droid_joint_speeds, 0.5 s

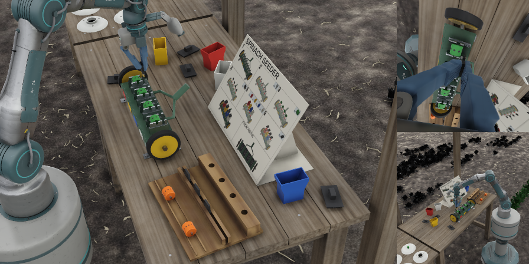R joints -15 25 91 -1 63 127, 581 143 172, 2 -1 -100, 93 -37 2, 4. Torso joints 115. Base. Camera -283 -1196 1196, 48 59 -64, 75 -66 -5

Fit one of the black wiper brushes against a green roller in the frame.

[-0.05, 0.06, -0.04, 0.00, -0.02, 0.05, 1.00, 0.000, 0.000, 0.000, 0.000]
